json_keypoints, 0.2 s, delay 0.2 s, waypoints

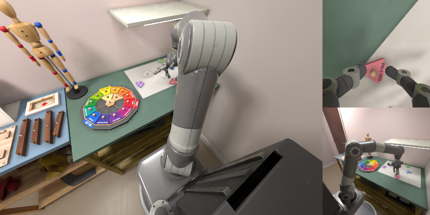R 507 -289 83, 6 1 -100, 81 59 5, 35, tips 0 -30 176, 30 125 157, 0 28 178, -30 124 158. Base. Camera 4 117 556, 52 -32 -79, -52 -85 0
{"arm": {"points": [500.3, -289.5, 203.0, 484.9, -304.8, 81.9, 528.9, -272.6, 84.5], "thumb": [0.0, -30.1, 176.0], "index": [30.3, 124.6, 157.1], "middle": [0.0, 27.7, 178.4], "ring": [-30.3, 123.8, 157.9]}, "base": [0.0, 0.0, 0.000]}

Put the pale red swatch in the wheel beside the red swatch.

{"arm": {"points": [520.6, -323.6, 192.1, 507.3, -339.5, 70.9, 542.4, -298.8, 73.6], "thumb": [0.0, -29.7, 175.9], "index": [30.3, 125.5, 156.7], "middle": [0.0, 27.4, 178.4], "ring": [-30.3, 124.4, 157.9]}, "base": [0.0, 0.0, 0.001]}
